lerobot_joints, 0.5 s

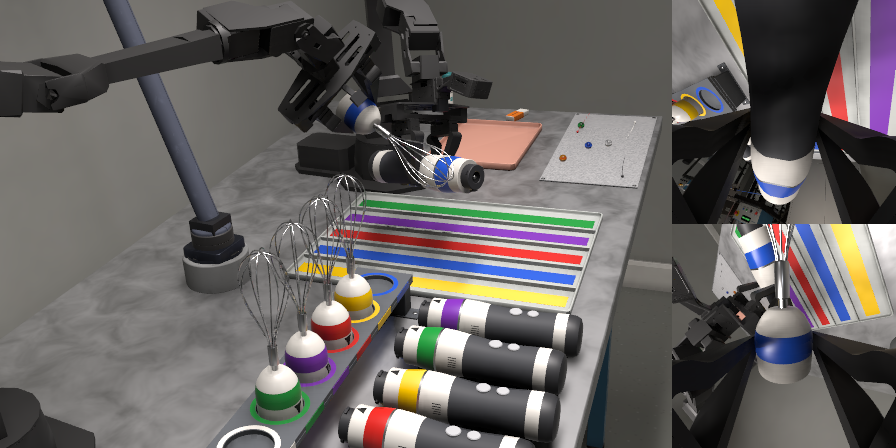R joints 68 15 75 21 51 -95, 222 72 259, -1 69 -72, -42 -66 -62, 47. L joints 51 -11 122 7 46 29, 272 178 134, 17 -35 -92, 34 90 -28, 48. Camera 751 -864 588, -48 77 -41, 87 49 -8
{"right_j1.pos": 67.7, "right_j2.pos": 14.7, "right_j3.pos": 74.8, "right_j4.pos": 20.8, "right_j5.pos": 51.0, "right_j6.pos": -95.0, "right_grip.pos": 71, "left_j1.pos": 51.1, "left_j2.pos": -10.5, "left_j3.pos": 122.5, "left_j4.pos": 7.1, "left_j5.pos": 45.6, "left_j6.pos": 28.8, "left_grip.pos": 72}

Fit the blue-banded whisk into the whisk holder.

{"right_j1.pos": 73.9, "right_j2.pos": 11.1, "right_j3.pos": 80.5, "right_j4.pos": 20.0, "right_j5.pos": 54.4, "right_j6.pos": -73.7, "right_grip.pos": 64, "left_j1.pos": 54.2, "left_j2.pos": 0.0, "left_j3.pos": 116.0, "left_j4.pos": -4.0, "left_j5.pos": 50.1, "left_j6.pos": 51.2, "left_grip.pos": 65}
